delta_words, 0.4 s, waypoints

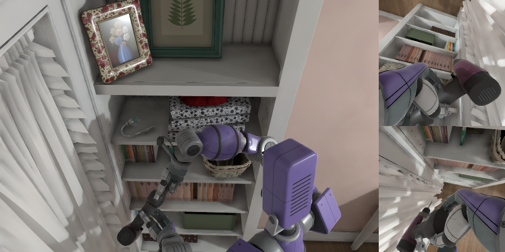R -111 813 545, -48 55 -68, 5 80 60, 53, tips 16 11 125, 25 79 126, 7 80 125, -10 42 56. L -153 847 496, -70 -8 71, -30 -87 -40, 36, tips 13 -23 124, 21 -74 125, 4 -74 126, -13 -78 121. Camera 2285, -1 68 74, 100 1 0

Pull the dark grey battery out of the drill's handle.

R right 16 up 15 away 17 tipaway 0 close 15t504548485i497474494m499476492r500500500 L left 10 down 7 near 9 tipnear 1 close 15t501459482i500529490m500517495r501507499
